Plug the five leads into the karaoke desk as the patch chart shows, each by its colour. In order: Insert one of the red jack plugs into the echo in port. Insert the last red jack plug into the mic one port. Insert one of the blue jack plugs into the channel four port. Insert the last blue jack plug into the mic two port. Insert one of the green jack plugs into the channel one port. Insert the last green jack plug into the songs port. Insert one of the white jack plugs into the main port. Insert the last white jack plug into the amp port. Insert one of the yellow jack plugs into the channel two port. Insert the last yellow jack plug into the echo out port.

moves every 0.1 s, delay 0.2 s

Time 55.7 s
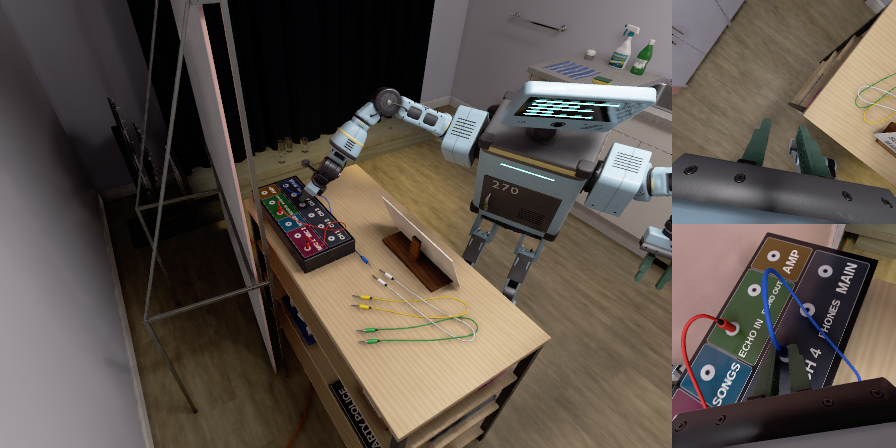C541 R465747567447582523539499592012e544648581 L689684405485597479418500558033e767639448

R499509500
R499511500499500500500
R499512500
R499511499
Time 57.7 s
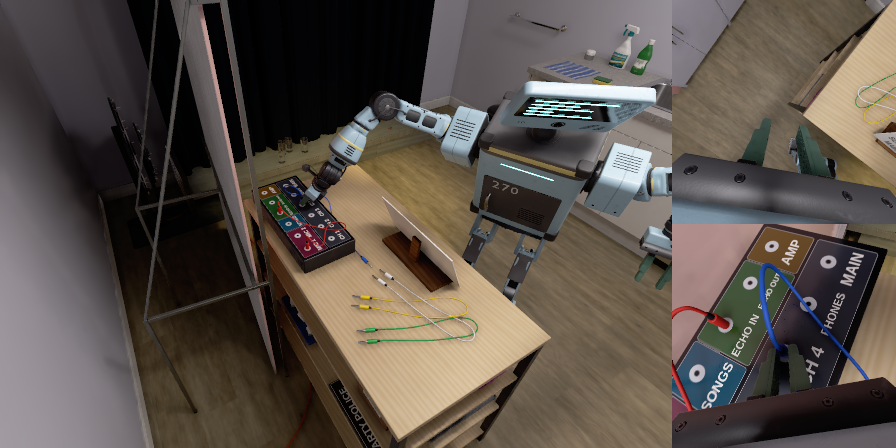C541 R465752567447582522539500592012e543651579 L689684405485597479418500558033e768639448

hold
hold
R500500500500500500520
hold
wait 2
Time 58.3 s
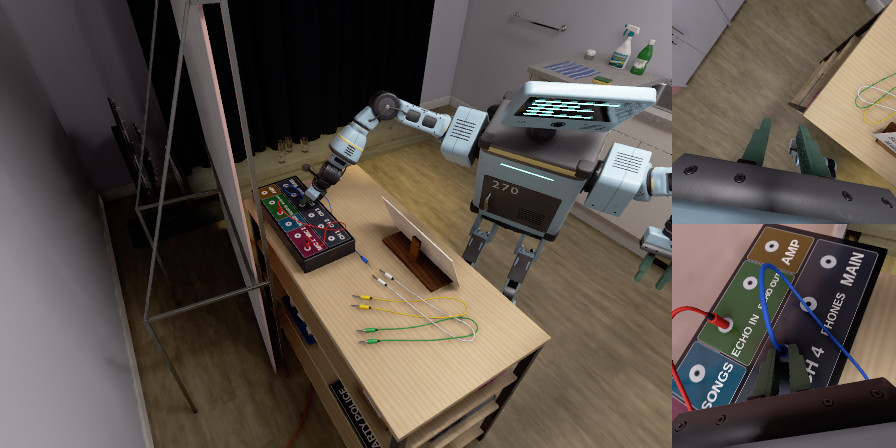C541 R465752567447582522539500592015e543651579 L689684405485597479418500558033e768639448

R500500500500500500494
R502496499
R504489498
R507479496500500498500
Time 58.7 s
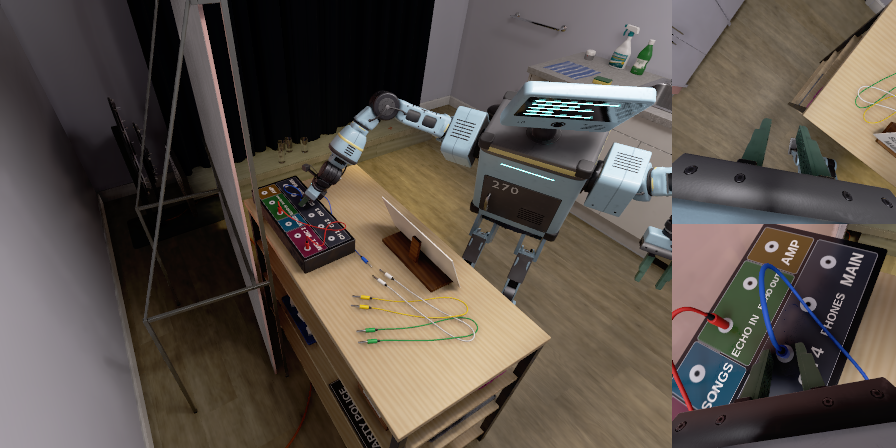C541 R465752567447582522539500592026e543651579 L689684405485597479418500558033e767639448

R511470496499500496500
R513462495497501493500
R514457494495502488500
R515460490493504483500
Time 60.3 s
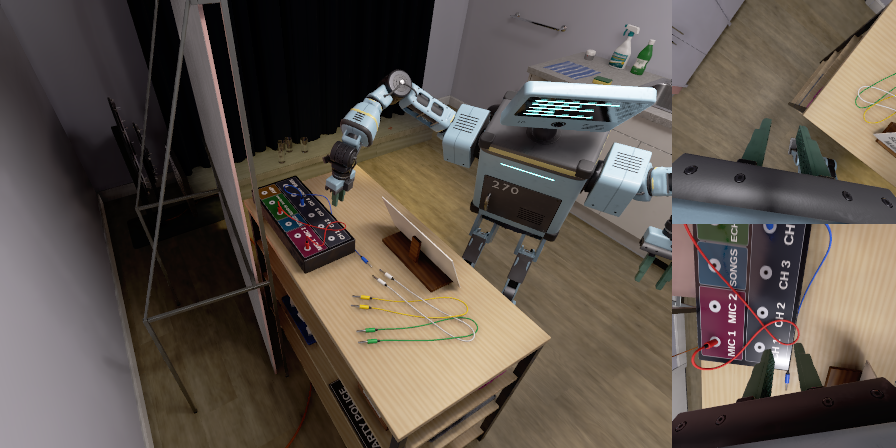C541 R503725530493600506564500577026e550636582 L689684405485597479418500558033e767639448

R534518460489509489500
R531524464488509490500
R525531470488508491500
R518540479489507492500
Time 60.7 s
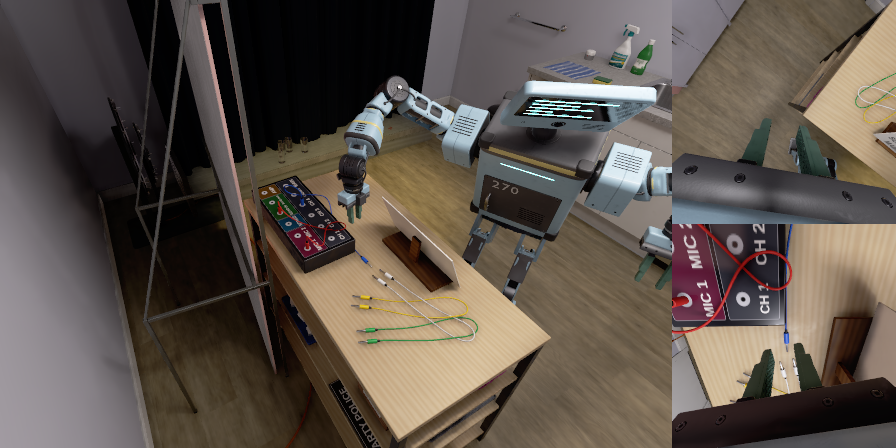C541 R519731512509599491574500567026e548640577 L689684405485597479418500558033e767639448

R511546486491506494500
R505547492494504496500
R501542497
R500531500
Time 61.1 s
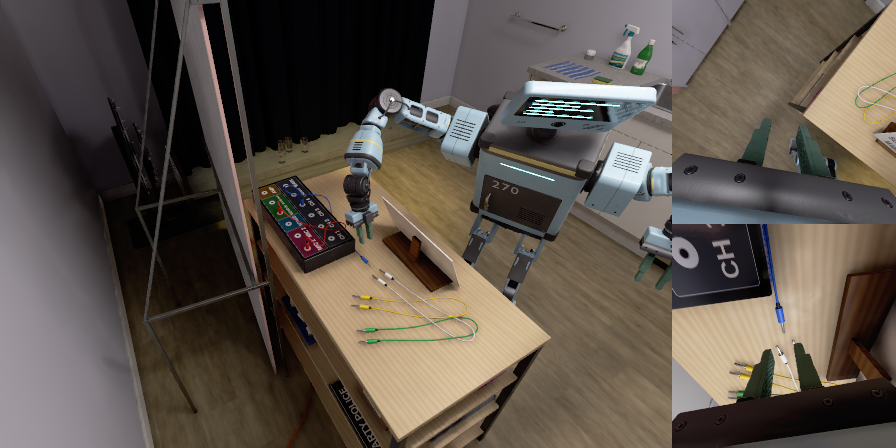C541 R527748502519595475581500558026e543651575 L689684405485597479418500558033e767639448

R500520500499500500500
R500510500
hold
hold
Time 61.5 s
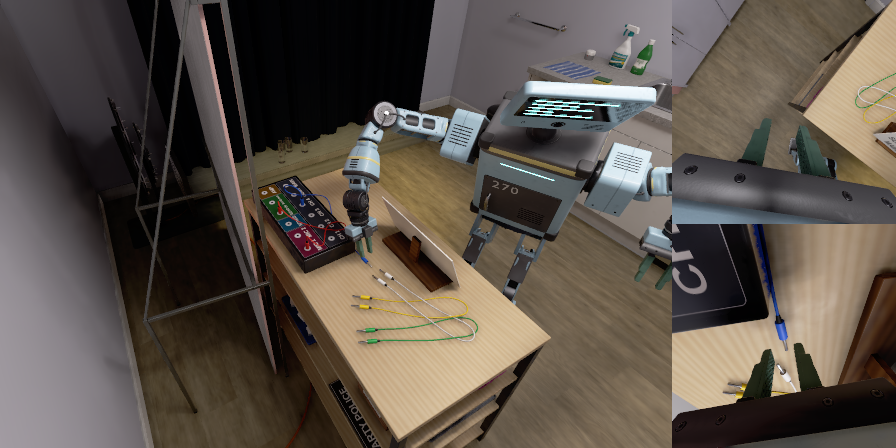C541 R528762501520594472582500557026e540659572 L689684405485597479418500558033e767639448

R503502495500501500500
R506505490
R508507487500501500500
R507506488500501500500
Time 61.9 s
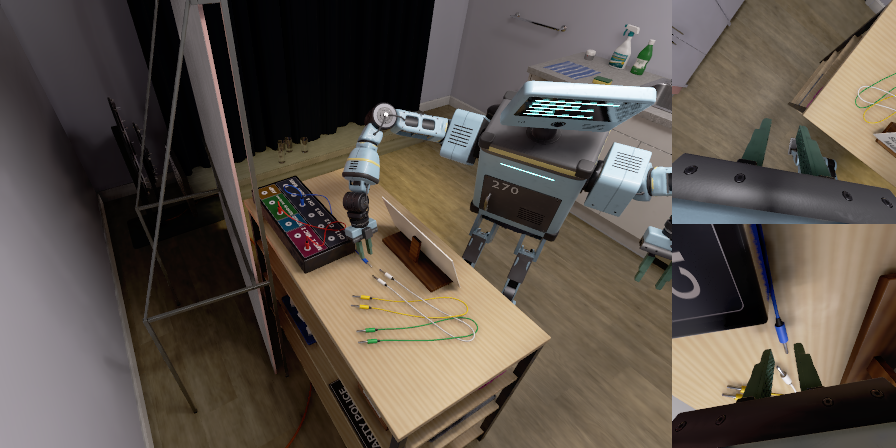C541 R528763501520594472582500557026e540660571 L689684405485597479418500558033e767639448

R504503492500501500500
hold
R500500500
hold
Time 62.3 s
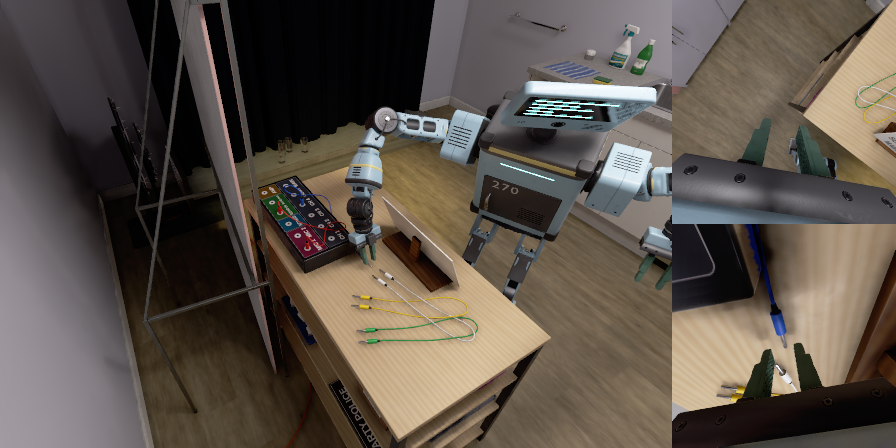C541 R531765496519594471583500555026e540661566 L689685405485597479418500558033e767639448

hold
R500502501
R500503501
R501504500
R501504500
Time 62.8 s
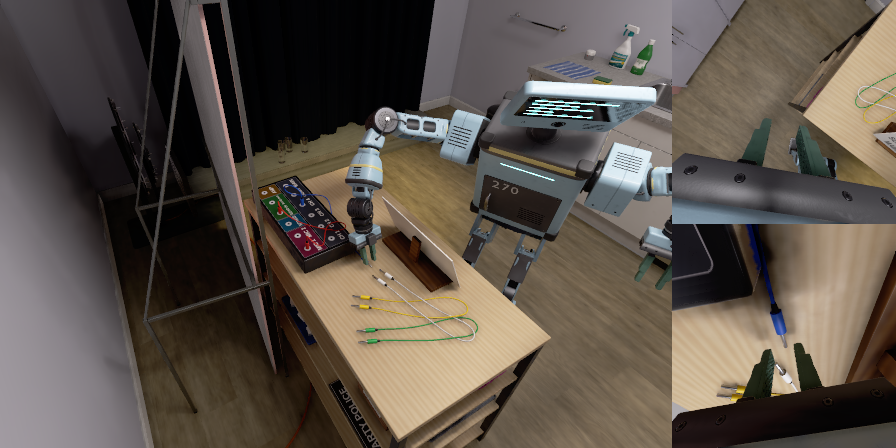C541 R531766496519594471583500555026e540661566 L689684405485597479418500558033e767639448

R500505500
R500505500
R500506500
R500506500
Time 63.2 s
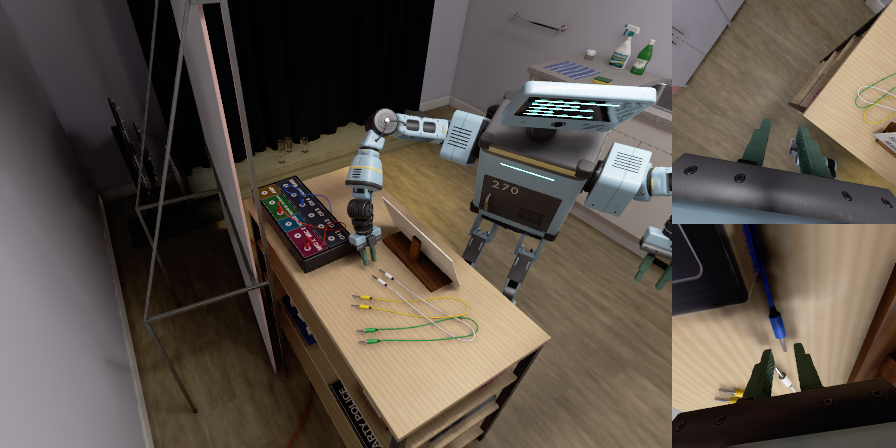C541 R531767496519594471583500555026e540662565 L689684405485597479418500558033e767639448

R500506500
R500505500
R500505500
R500506500
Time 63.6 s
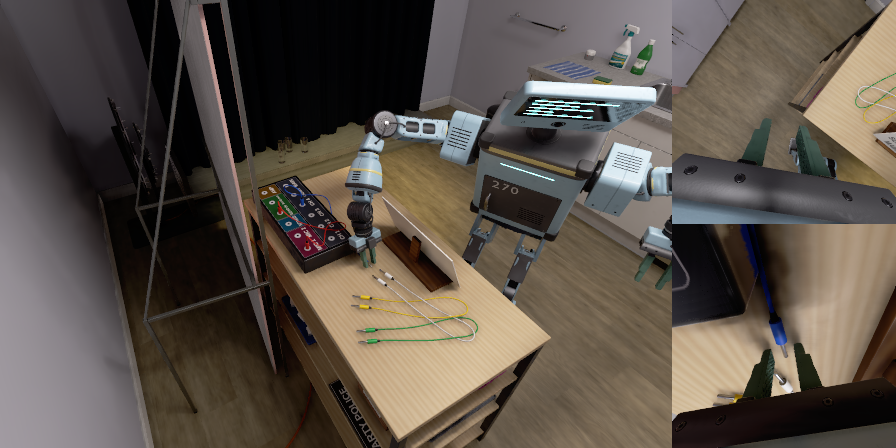C541 R531770496519594471583500555026e540664564 L689684405485597479418500558033e767639448

R500506500
R500500500
hold
hold
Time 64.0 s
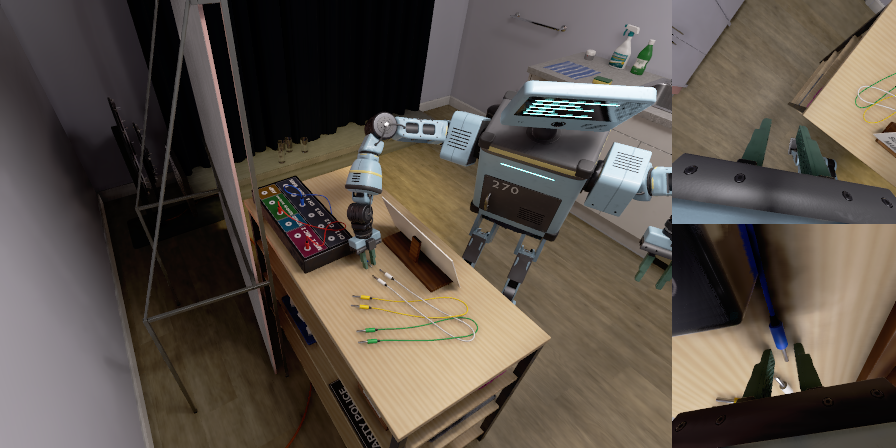C541 R531771496519594471583500555026e539665564 L690684405485597479419500558033e767639448

hold
hold
hold
R500500500500500500473
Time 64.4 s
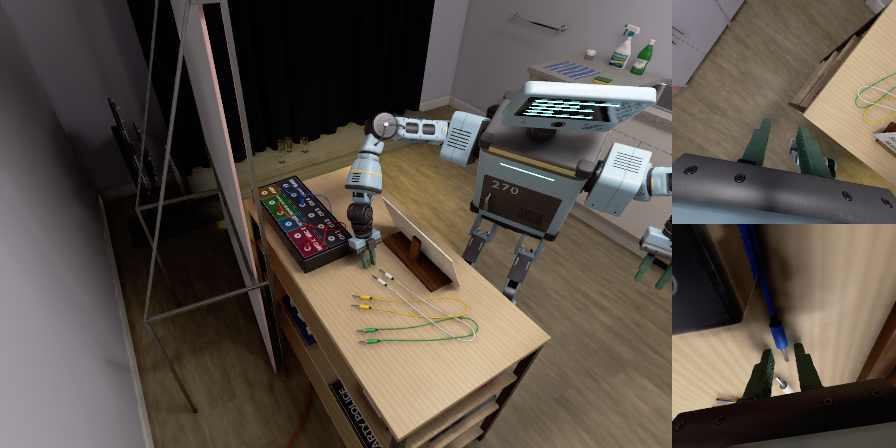C541 R531771496519594471583500555026e539665564 L689684405485597479418500558033e767639448

hold
hold
hold
hold
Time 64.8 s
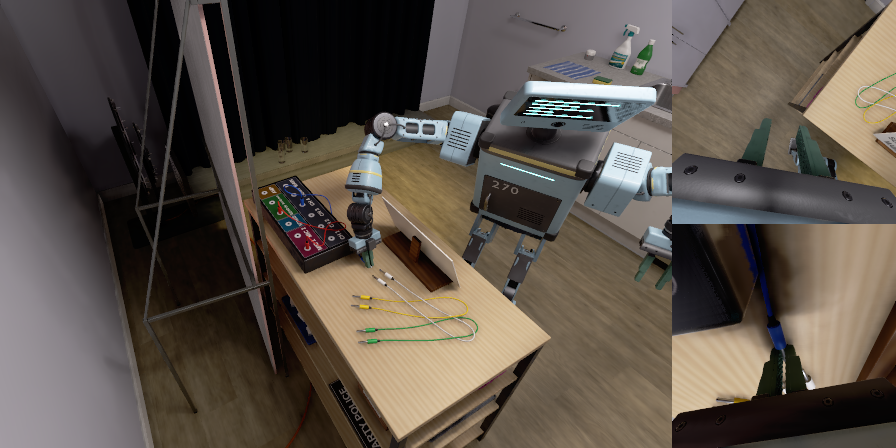C541 R531771496519594471583500555005e539665564 L689684405485597479418500558033e767639448

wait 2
R500497501
R500494503
R500490507500501500500
R500487513500503500500
R500488520500504500500
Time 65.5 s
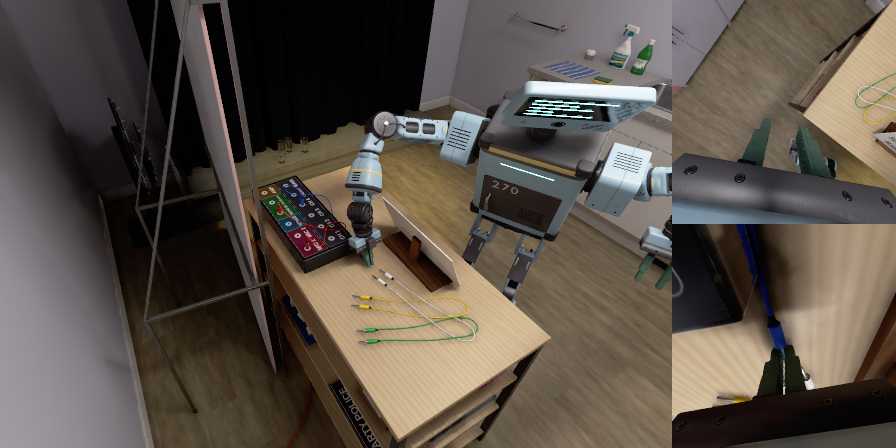C541 R531770497519594471583500555005e539664565 L689684405485597479418500558033e767639448

R500490524500506500500
R500494528500507500500
R500497529500508500500
R500499529500509500500
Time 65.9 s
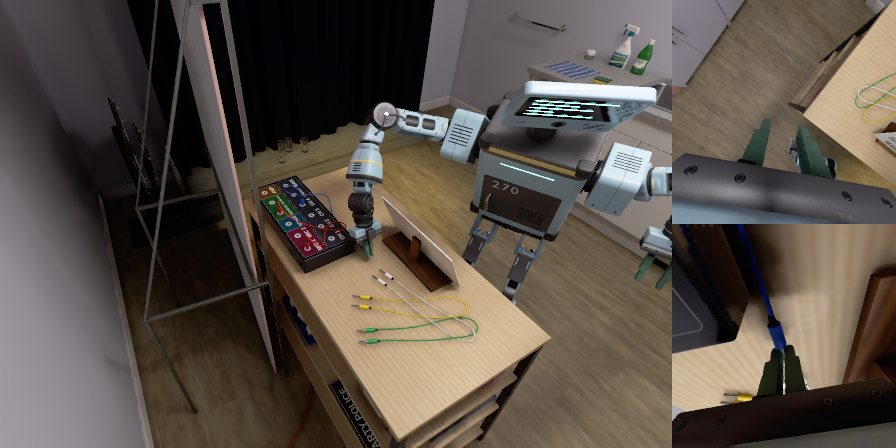C541 R531765505517594470587500550005e540658573 L689684405485597479419500558033e768639448

R500501530501509500500
R500505529501509500500
R500508527500510500500
R499511522500509500500
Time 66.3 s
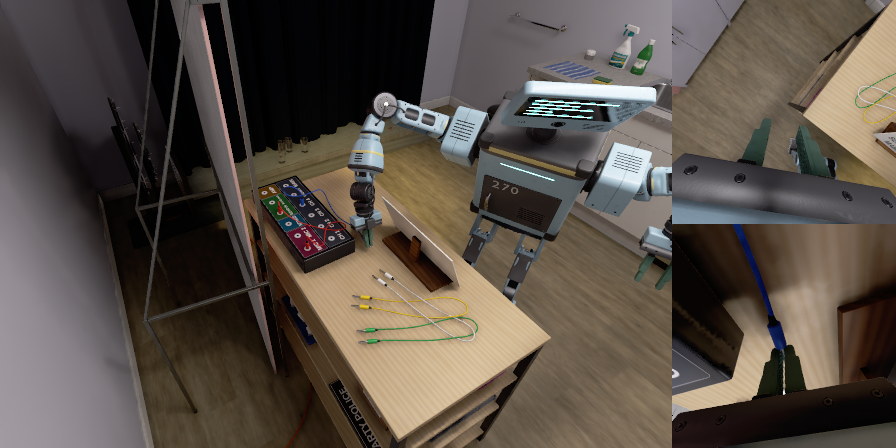C541 R531764518513594468592500538005e542654583 L689684405485597479419499558033e768639448

R499512516501506500500
R499511509501504500500
R500508504500502500528
R500504502
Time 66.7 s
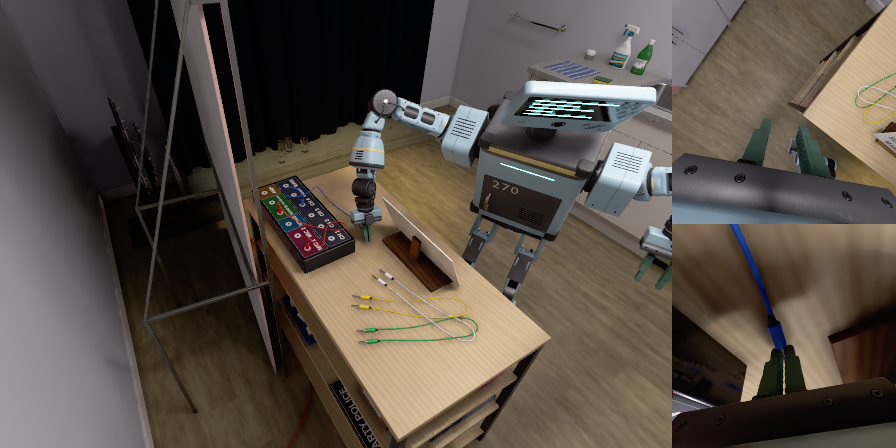C541 R531769527509594467596500527005e542654588 L689684405485597479418500558033e768639448

hold
hold
hold
R500497499499500500500
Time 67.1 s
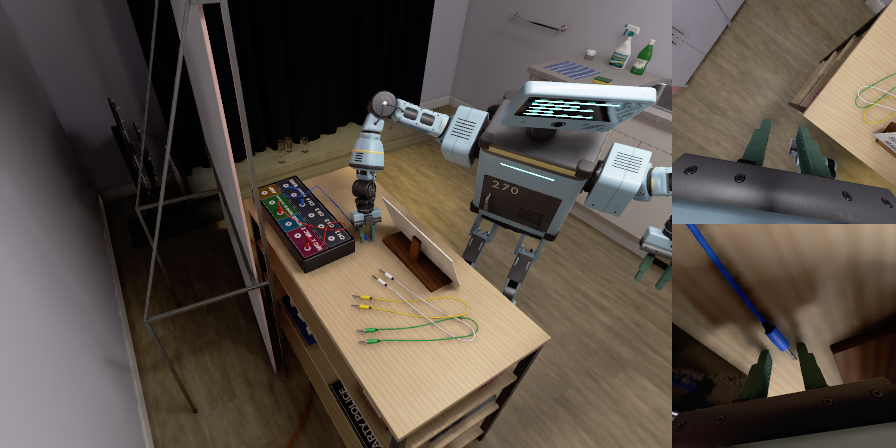C541 R531771529508594467597500525033e542655588 L689684405485597479418500558033e768639448

R500493500498500499500
R499490504494500498500
R499488507489500497500
R499491510487500496500e509521552
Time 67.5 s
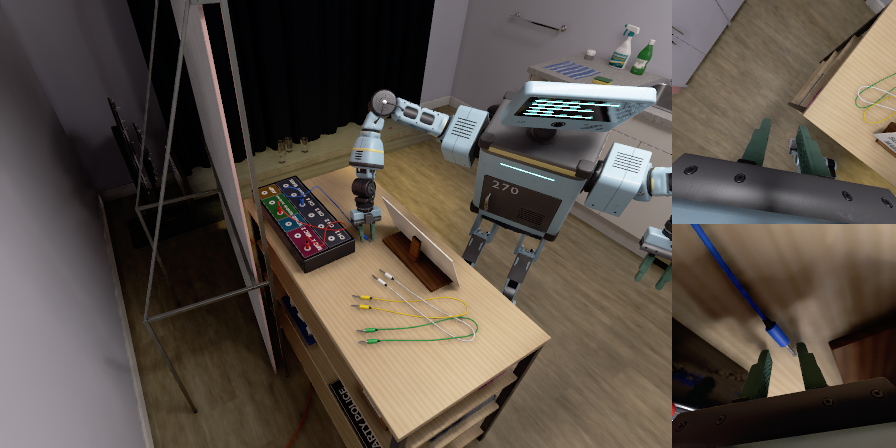C541 R531769529509593465597500525033e542655590 L689685405485597479418500558033e767639448

R499494510487500496500e510524544
R498496510488500497500e511521537
R498496509489500497500e510518528
R498496508490500497500
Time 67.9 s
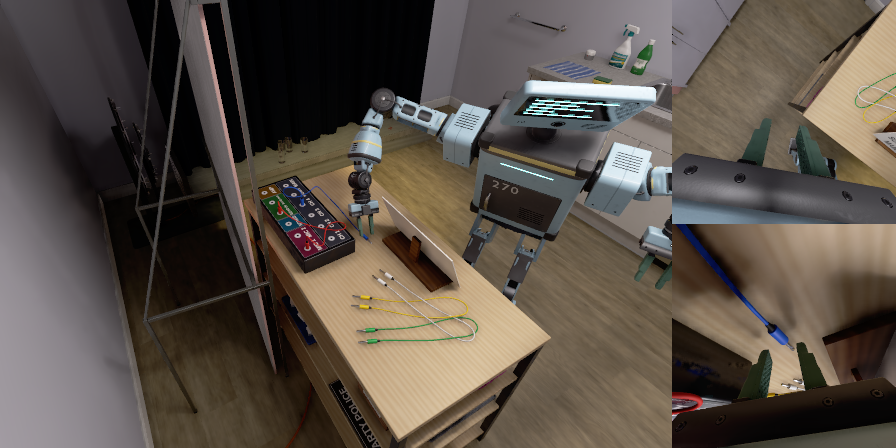C541 R530765533513584448597500525033e546663610 L689684405485597479419499558033e768639448

R499498505492500498500
hold
R500500501
hold
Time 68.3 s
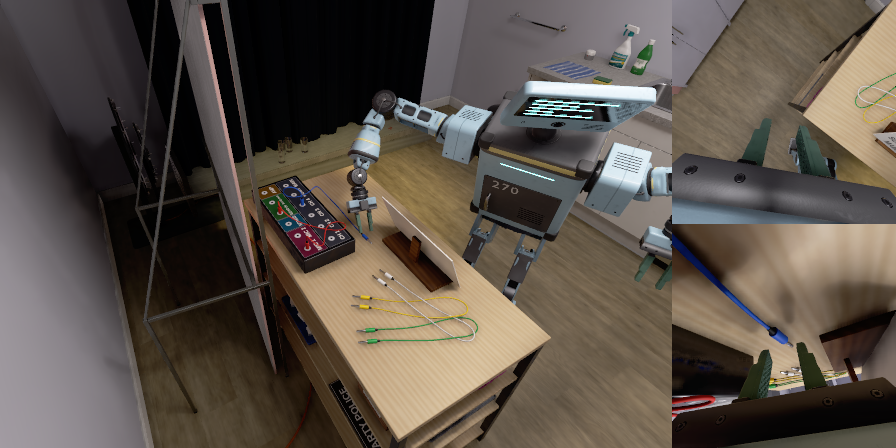C541 R529764536516576437597500524033e550669619 L689684405485597479419499558033e768639448

hold
R499500500500497500500
R499500499500494500500
R499500498500490500500
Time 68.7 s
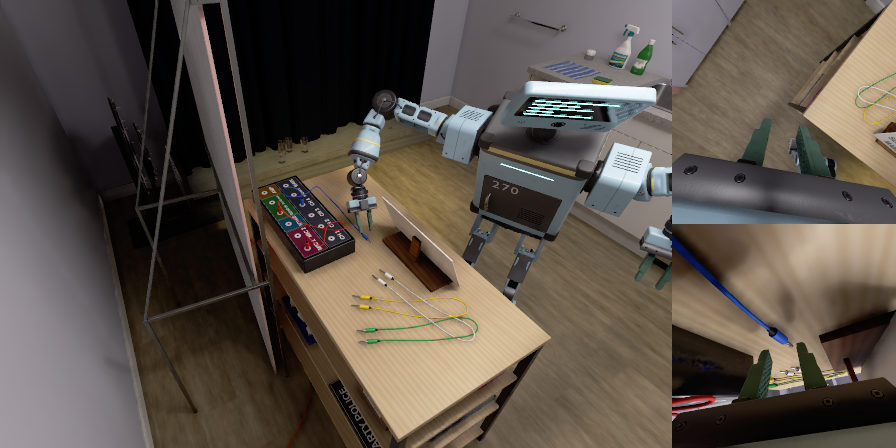C541 R529764537516577438597500525033e550669620 L689684405485597479418500558033e768639448

R499500498500486500500
R498500499500484500500
R498500499500485500500
R498500499500489500500
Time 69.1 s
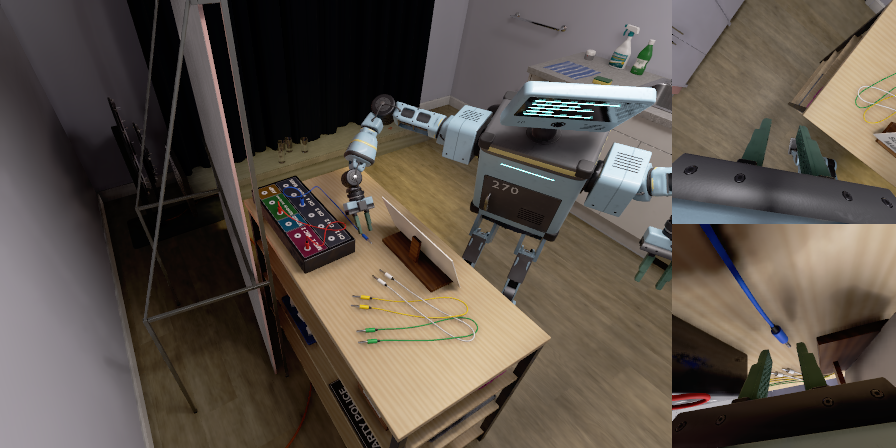C541 R528763536526576441591500541033e549674619 L689684405485597479418500558033e767639448

R499500499500493500500
R500500499500496500500
R500500500
hold
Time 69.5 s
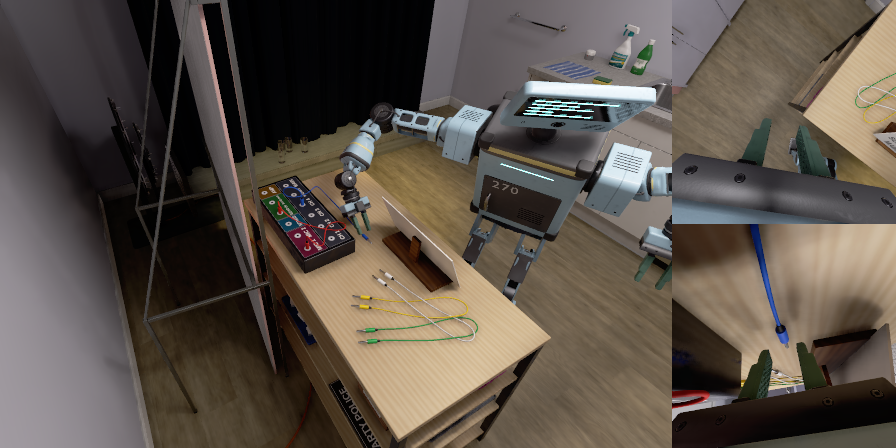C541 R528763536535576446584500554033e549683620 L689684405485597479419500558033e767639448

hold
R501501500
R501503500500501500500
R501504501
R501504501500501500500
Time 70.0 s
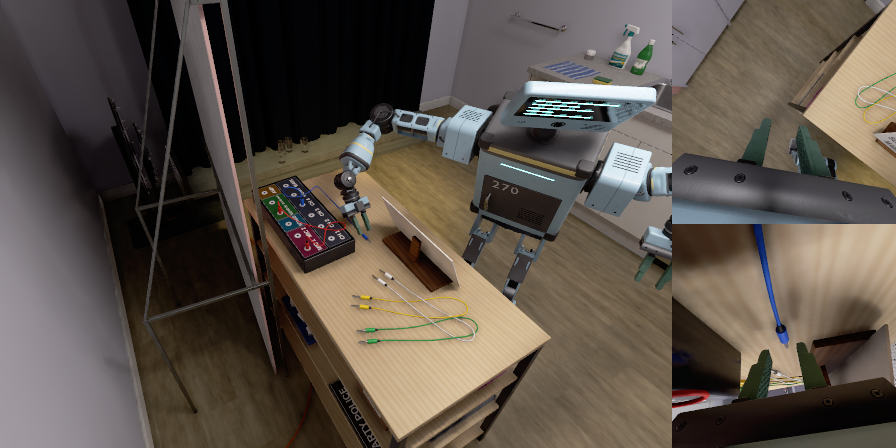C541 R528764536535576446584500555033e549684620 L689684405485597479418500558033e767639448

R501504501
R501505500
R500506499
R500506499
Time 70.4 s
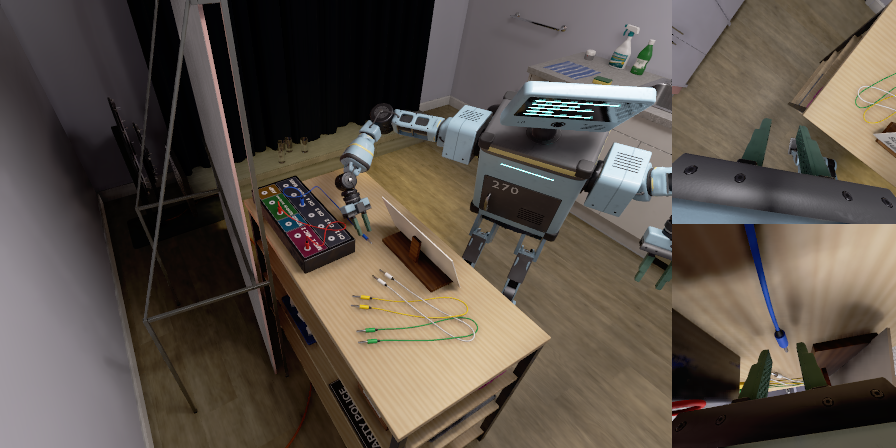C541 R528765536534577446585500553033e549684620 L689684405485597479418500558033e767639448

R500505500
R500505500
R500506500
R499506500
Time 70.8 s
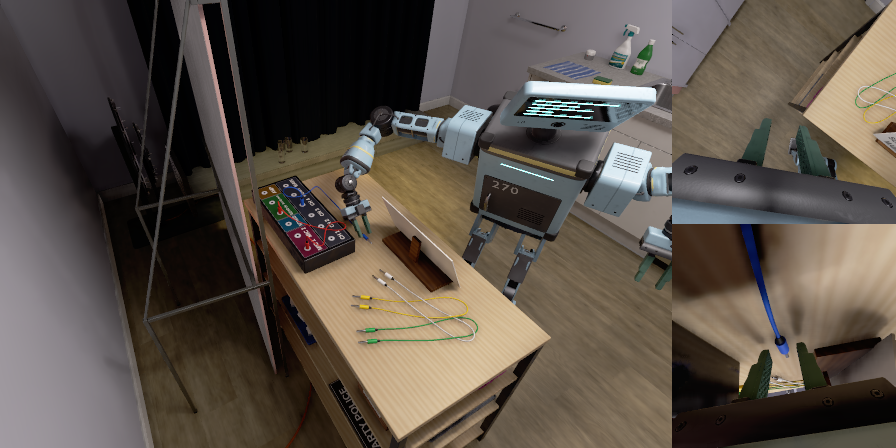C541 R528768536534576445585500553033e549687620 L689684405485597479418500558033e767639448

R500506500
R500505500
R500500500
hold
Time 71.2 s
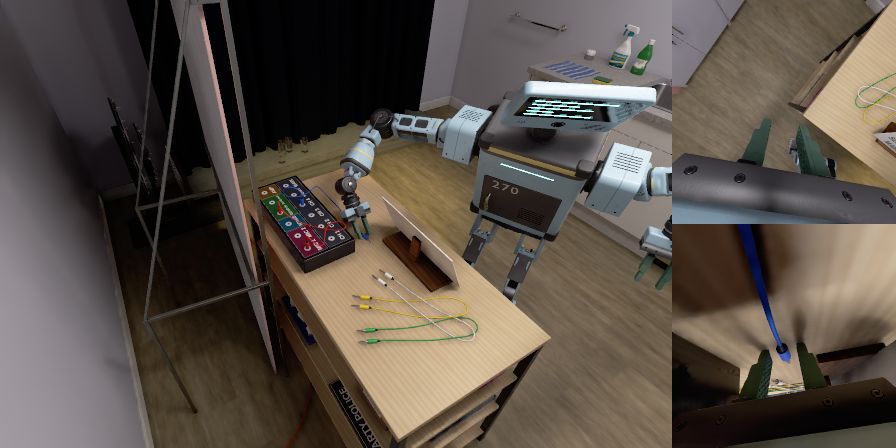C541 R528770536534576445585500553033e549689620 L689684405485597479419500558033e767639448

hold
hold
hold
hold
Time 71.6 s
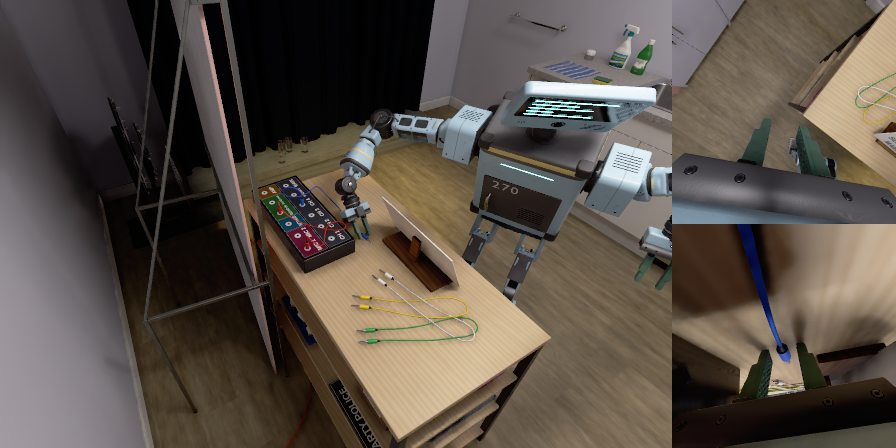C541 R528770536534576445585500553033e549689620 L689684405485597479418500558033e767639448

R500500500500500500467
hold
hold
hold
hold
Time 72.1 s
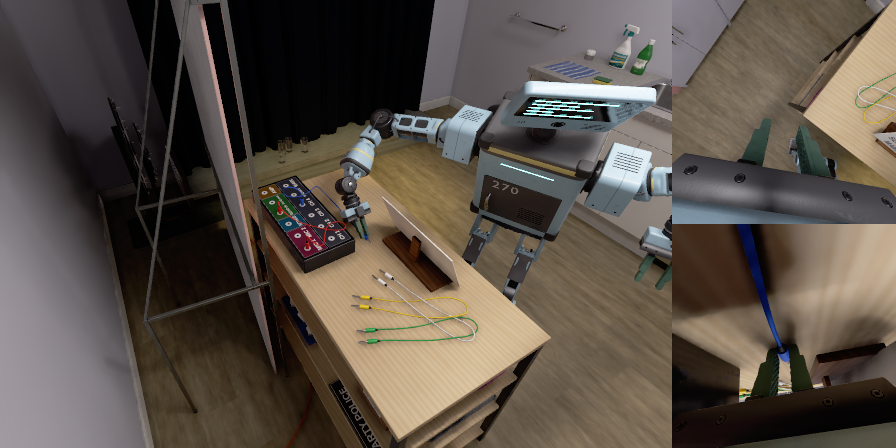C541 R528770536534576445585500553013e549689620 L689684405485597479418500558033e767639448

hold
R500494500
R500486500
R500474501
R500464501
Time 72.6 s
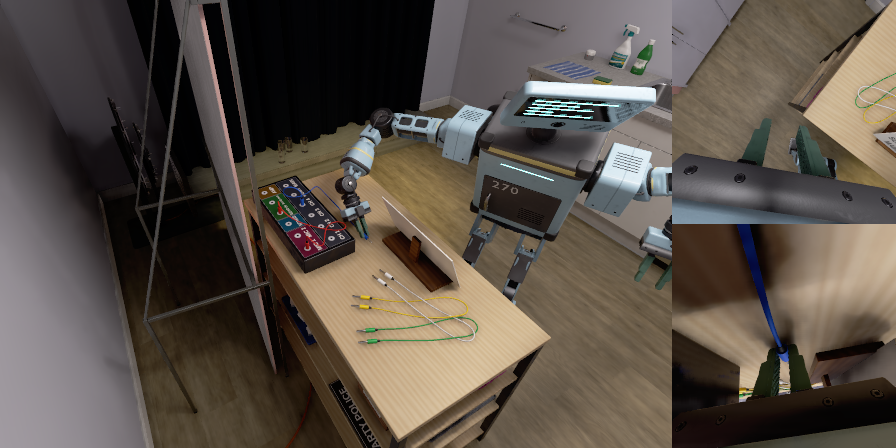C541 R528768536534576445585500553012e549688620 L689684405485597479418500558033e767639448

R500455501501500500500
R499449501501499501500
R497449501504496503500
R494453501507493505500
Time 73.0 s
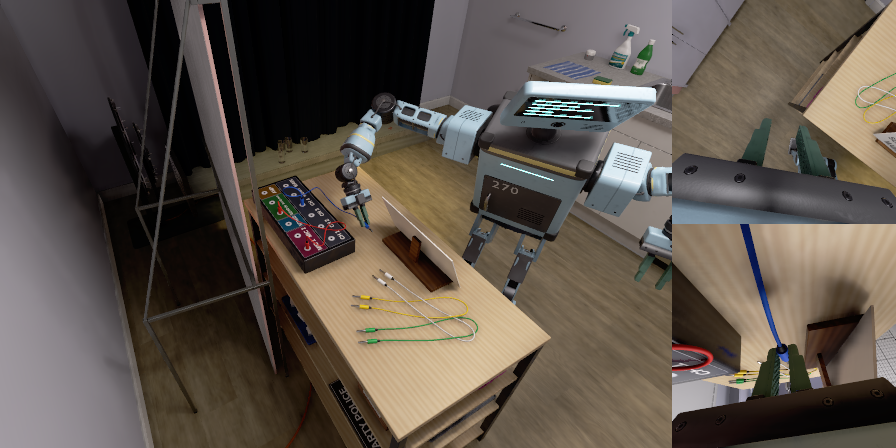C541 R528752536534577446584500554012e549672619 L689684405485597479418500558033e767639448

R489459501511489508500
R483465501514486511500e498472477
R477472500515484513500e496470468
R473476497514483515500e496471463
